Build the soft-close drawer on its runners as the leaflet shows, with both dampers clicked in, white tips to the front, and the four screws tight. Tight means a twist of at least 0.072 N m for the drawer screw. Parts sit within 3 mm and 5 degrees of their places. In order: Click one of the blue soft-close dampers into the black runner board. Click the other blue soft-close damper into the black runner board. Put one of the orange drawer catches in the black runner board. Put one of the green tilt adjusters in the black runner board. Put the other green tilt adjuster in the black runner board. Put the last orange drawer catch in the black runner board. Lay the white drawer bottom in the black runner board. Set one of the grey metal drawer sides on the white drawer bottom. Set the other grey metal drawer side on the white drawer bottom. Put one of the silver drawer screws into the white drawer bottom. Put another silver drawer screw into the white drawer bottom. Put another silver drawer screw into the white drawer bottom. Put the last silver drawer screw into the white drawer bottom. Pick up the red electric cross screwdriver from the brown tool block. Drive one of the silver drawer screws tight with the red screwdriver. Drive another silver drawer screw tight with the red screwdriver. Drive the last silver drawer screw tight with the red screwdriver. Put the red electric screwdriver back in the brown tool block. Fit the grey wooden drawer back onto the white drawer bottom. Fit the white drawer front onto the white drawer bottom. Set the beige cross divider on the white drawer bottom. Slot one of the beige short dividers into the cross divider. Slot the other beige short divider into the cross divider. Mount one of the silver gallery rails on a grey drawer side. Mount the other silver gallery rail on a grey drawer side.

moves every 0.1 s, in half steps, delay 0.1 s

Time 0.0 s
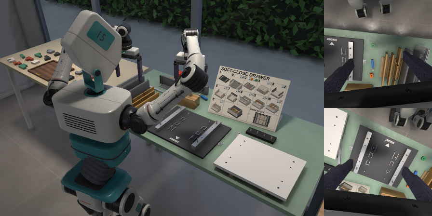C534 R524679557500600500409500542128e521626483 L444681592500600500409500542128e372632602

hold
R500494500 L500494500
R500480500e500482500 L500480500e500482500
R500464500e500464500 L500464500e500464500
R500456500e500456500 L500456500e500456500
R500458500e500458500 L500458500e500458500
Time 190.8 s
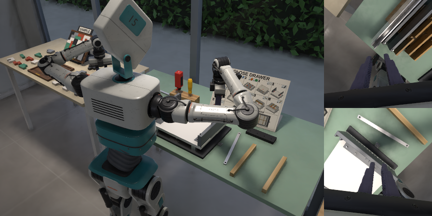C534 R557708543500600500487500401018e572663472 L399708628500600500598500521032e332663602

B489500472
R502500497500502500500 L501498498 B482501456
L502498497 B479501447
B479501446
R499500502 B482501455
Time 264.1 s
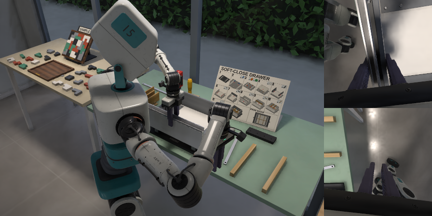C534 R541708448499600500425500434018e507663385 L502728549500600500563501578037e475655619

L498512499
L500506500
L500502500
hold
hold
L500500500500500500514
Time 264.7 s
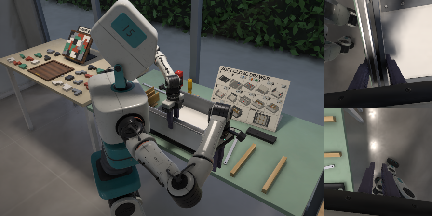C534 R541708448500600500425500434018e507663385 L502732549500600500563500578037e476657619

L500500500500500500510
hold
hold
hold
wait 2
L498482499
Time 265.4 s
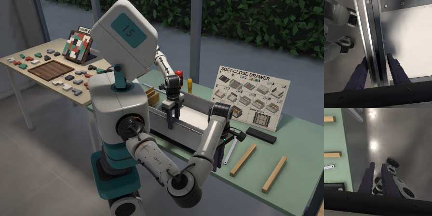C534 R541708448500600500425500434018e507663385 L502732549500600500563500578047e476657619

L498460499
L500444500e492464498
L502436501
L498430503500502500500
L494428510500506500500
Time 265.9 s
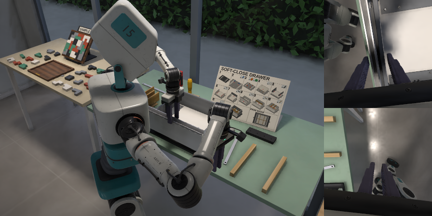C534 R541708448499600500425500434018e507663385 L502721549500600500563500578047e474650619

L480436537500516500500
L464450565500528500474
L453482584500536500500
L449510591502540501500e408530562
L448524592501542503500e400538555
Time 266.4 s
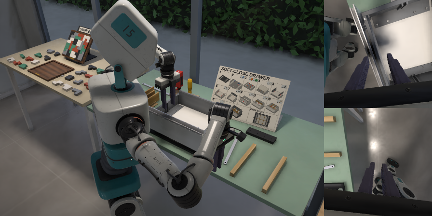C534 R541708448499600500425500434018e507663385 L495706562501600499577500564047e460648629

L450530593501542503500e391540547
L450532593502542501500
L448530592503542499500
L448528592503540499500
L448530592502540501500
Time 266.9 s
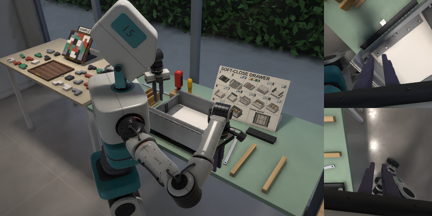C534 R541708448499600500425500434018e507663385 L481714587500600499596500529021e428660641

L451530592502542501500
L451528592502542501500
L450528593502542501500
L450530593503542499500
L451530592503542499500
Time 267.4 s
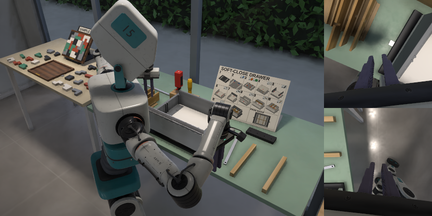C534 R541708448499600500425500434018e507663385 L467722613500600499600500490021e397667637

L451530592502542501500e436512467
L450530593502542501500e445512467
Re503500499 L451530592503542499500e455508471
L455534585503538499500e463502476
Re497494498 L461540574503534499500e477502484
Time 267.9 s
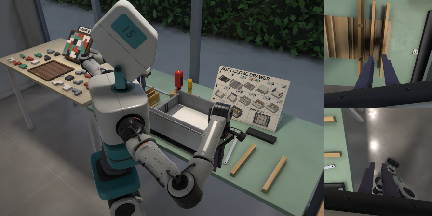C534 R541707448500600500425500434018e507664385 L453731638500600499588500452021e379670627

L472538551502524501500
L485530529502514501500
L493518512
hold
hold
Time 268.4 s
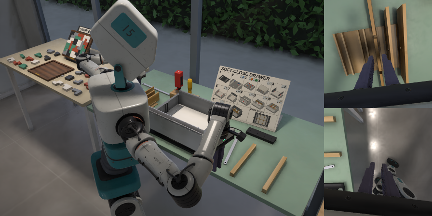C534 R541708448500600500425500434018e507663385 L446739650499600500577500437021e376670625

hold
L501516498499500497500
L501534498499498497500
L500544500
L501548498
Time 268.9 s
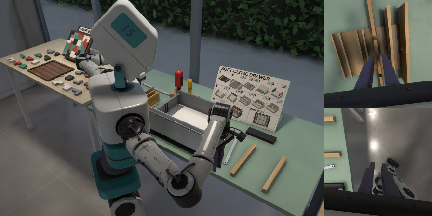C534 R541708448500600500425500434018e507663385 L446744650500600500578500437021e375670625

L501544498
L500534500501500498500
L500520500
hold
hold
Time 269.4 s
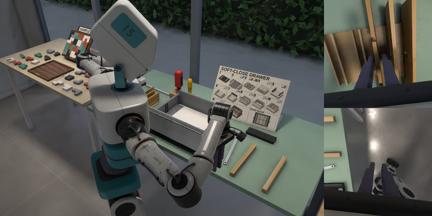C534 R541708448500600500425500434018e507663385 L446753650501600500578499437021e376669626

L500498500500500500479
hold
hold
hold
hold
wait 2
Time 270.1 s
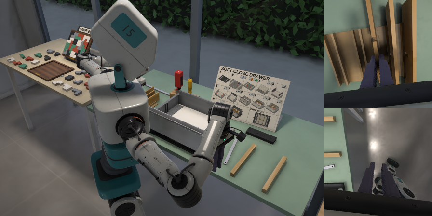C534 R541708448500600500425500434018e507663385 L446753650501600500578500437008e376669626

hold
L500484500
L500462500e494510494
L500440500
L500426500
L500412500
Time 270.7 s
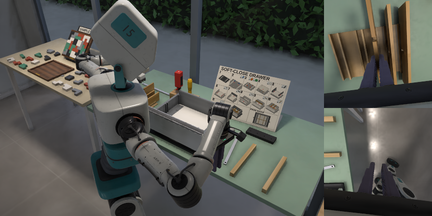C534 R541708448499600500425500434018e507663385 L446743650501600500578499437008e375670624

L500400500
L501396498
L505398496499498502500e520502517
L517402487499490502500
L532412473500482500500
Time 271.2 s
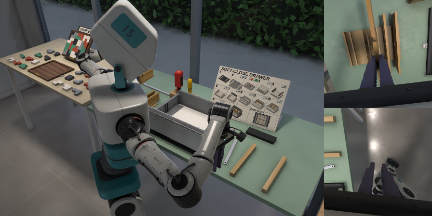C534 R541708448500600500425500434018e507663385 L446716649501600500579499439008e377670626

L551438453500472500500
L566466439499464502500
L573490432499460502500
L577506429498458499500
L575512428498456499500
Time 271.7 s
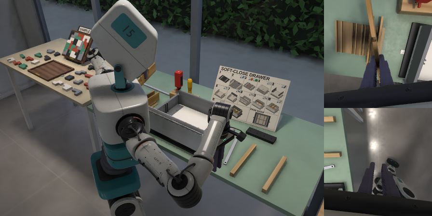C534 R541708448500600500425500434018e507663385 L463705635500600501594500466008e392667635

L575512428498456499500
L577512429498456499500
L577512429498458499500e590486513
L577512429500458500500
L576510431501456498500
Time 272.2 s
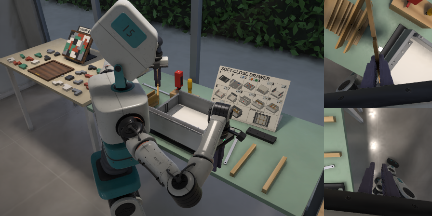C534 R541708448500600500425500434018e507663385 L484708615500600501600500506008e415664641

L574512430498456499500
L574512430498456499500
L575512428500456500500e597488481
L577512429501458498500
L577512429499458497500
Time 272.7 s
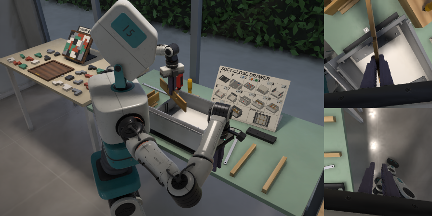C534 R541708448500600500425500434018e507663385 L504712595499600501588501547008e443662638

L574514430498458499500
L568518436498460499500
L560524445499464497500
L541526462499476497500
L521526480500488500500
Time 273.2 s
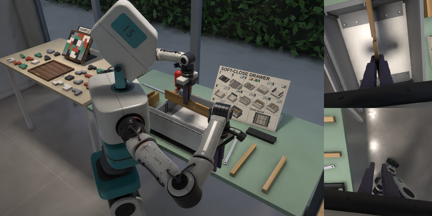C534 R541708448500600500425500434018e507663385 L523717578499600500566500575008e466662628

L509516493
hold
L500498500499500497500
hold
L499500502500500500500
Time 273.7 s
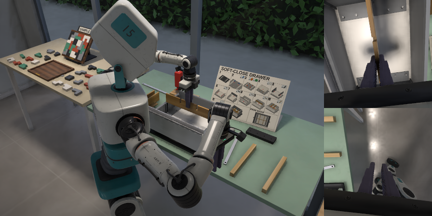C534 R541708448500600500425500434018e507663385 L525720576500600500563500577008e469663626

hold
hold
hold
L501500498498500496500
L501504498
L500508500
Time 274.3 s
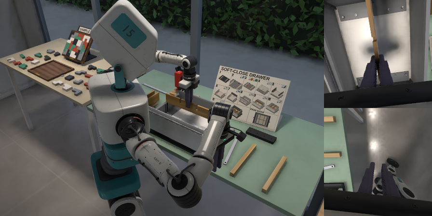C534 R541708448499600500425500434018e507663385 L525720576501600499563500577008e469663626

L500510500498500499500
L500510500
L495506504
L492504505502500501500
L496506502
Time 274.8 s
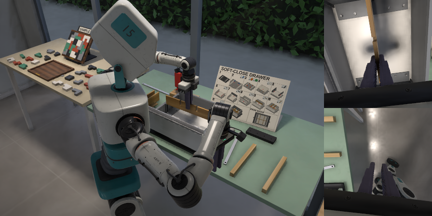C534 R541708448499600500425500434018e507663385 L524722577502600498563500577008e467665627

L496510502502500504500
L499512502502500504500
L500512500502500504500e509494493
L500510500e509496493
L500506500
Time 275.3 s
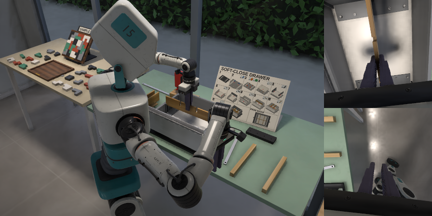C534 R541708448500600500425500434018e507663385 L524725577500600500563500577008e469665626

L500502500500500500500
hold
hold
L500510500
L500524500
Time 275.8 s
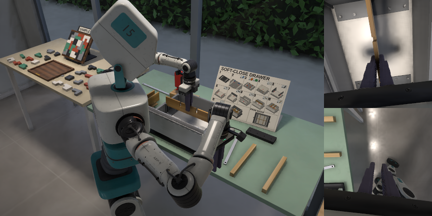C534 R541708448500600500425500434018e507663385 L524725577499600500563500577008e469665626

L500532500
L500532500
L500532500
L500532500
L500528500
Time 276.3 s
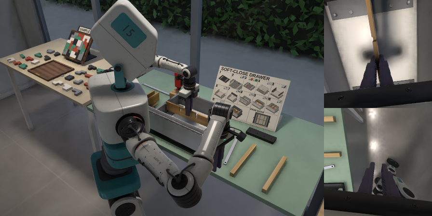C534 R541708448500600500425500434018e507663385 L524734577499600500563500577008e469669626

L500520500
L500514500
L500512500
hold
hold
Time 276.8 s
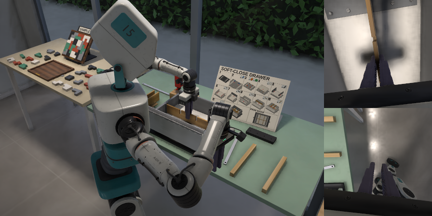C534 R541708448500600500425500434018e507663385 L524739577499600500563500577008e469672626

L500502500500500500515
L500500500500500500510
hold
hold
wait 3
L499484502
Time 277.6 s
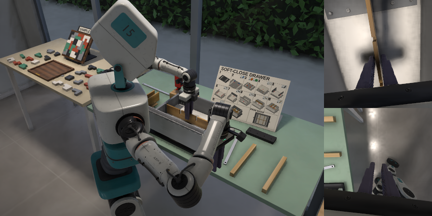C534 R541708448500600500425500434018e507663385 L524739577499600500563500577018e469672626

L499466502
L500450500
Re498500499 L496440502500498500503e499466502
L483440518500486500500
L466450538500474500500
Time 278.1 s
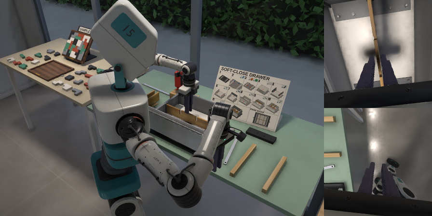C534 R541708448499600500425500434018e507663385 L524727578500600501562500579018e468667627

L451470555500462500500
L440488567499454502500
L434498573499450502500
L431502573502448501500
L430502575502448501500
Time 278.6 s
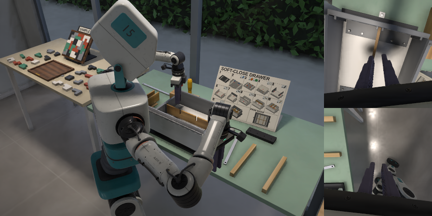C534 R541708448499600500425500434018e506663385 L508721594500600500526500597021e450665636

L432504576500448500500
L432504576499448502500
L432504576501450503500
L433504574502450501500
L431504573502448501500
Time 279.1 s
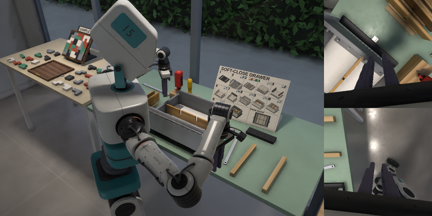C534 R541708448499600500425500434018e506663385 L489722615500600500476500597021e423666641

L430502575501448503500
L432504576502448501500
L436514574502450501500
L440528567502454501500
L453550551500466500500
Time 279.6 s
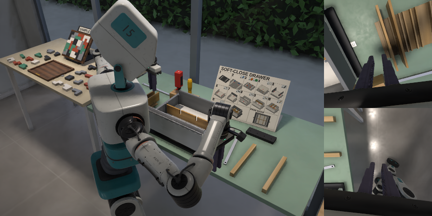C534 R541708448499600500425500434018e506663385 L471725636499600501433499574021e399667637

L471564534500478500500
L485556517502488501500e486504496
L494540506e496506500
L500520500e499504502
hold
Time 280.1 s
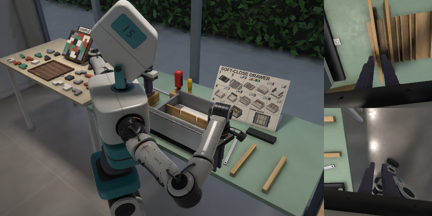C534 R541708448499600500425500434018e507663385 L465738642499600501423499563021e391668634

L500500500500500500500
hold
L500502500
L500514500
L499528502498498499500
L499540502
L500544500
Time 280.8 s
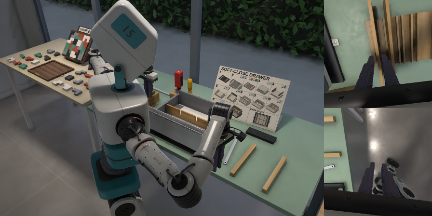C534 R541708448500600500425500434018e507663385 L465742642499600500422499563021e391668634

L501540498
L500532500
L500518500
hold
hold
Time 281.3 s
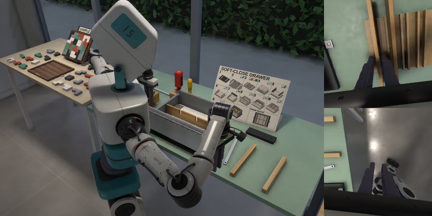C534 R541708448500600500425500434018e507663385 L465751642499600500422500563021e392668635

L500500500501500498479
hold
hold
hold
hold
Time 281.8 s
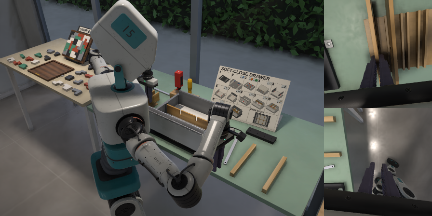C534 R541708448500600500425500434018e507663385 L465751642500600500422500563008e392668635

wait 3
L500480500
L501458498
L507438492
L517424482
L534420466
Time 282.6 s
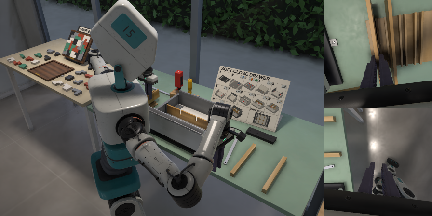C534 R541708448500600500425500434018e507663385 L465743641501600500422500563007e391667634

L550422451
L558428441
L563434437e578492521
Re497494501 L564438435e585482518
L564438435
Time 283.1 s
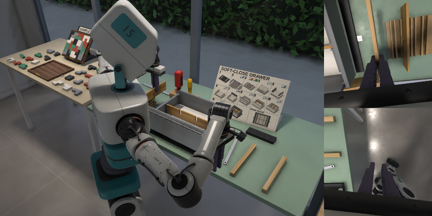C534 R541708448500600500425500434018e507662385 L479722628500600501422500563007e405667639

L564438435
L564438435498502499500
L565438436
L564438435e595464484
L565438434e589448476
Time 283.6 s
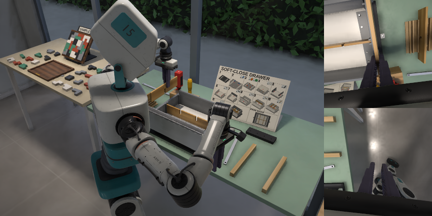C534 R541708448500600500425500434018e506662385 L497705610500600500422500563007e432661640

L565444434e580434466
L567472433e573442462
L564506435e567470465
L544548456
L521578480
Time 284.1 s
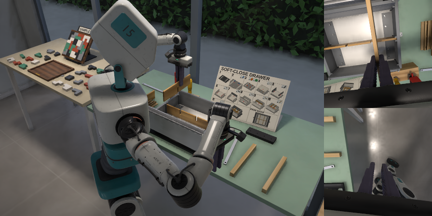C534 R541708447500600500425500434018e507663385 L514695592500600501422499563007e454647632

L506574494
L500550500
L500524500
hold
hold
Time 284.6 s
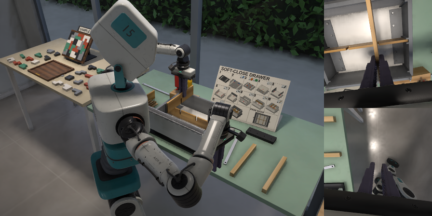C534 R541708448500600500425500434018e507663385 L517710589501600500423500563007e456654632

hold
L500504504
L500512504502500501500
L501520503
L500524500
L500528500
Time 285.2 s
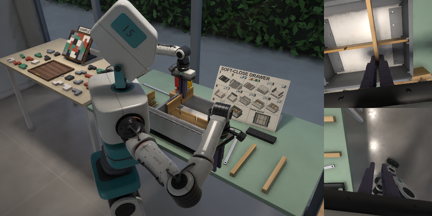C534 R541708448500600500425500434018e507663385 L517713590500600501423500563007e456655632

L499530502
L500526500
L500522500
L500512500
hold
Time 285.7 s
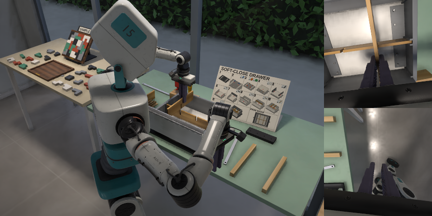C534 R541708448500600500425500434018e507663385 L517720590500600501422499563007e456658633

hold
L500502500
L500508500
L500512500e500498500
L500510500
L500510500
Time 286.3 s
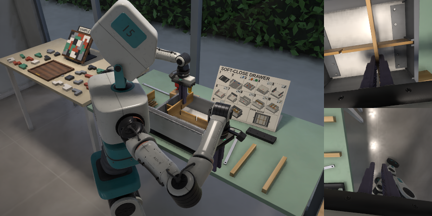C534 R541708448500600500425500434018e506662385 L517722590500600501422500563007e456658633

L498512499
L500510500
L500510500
L500510500
L500510500
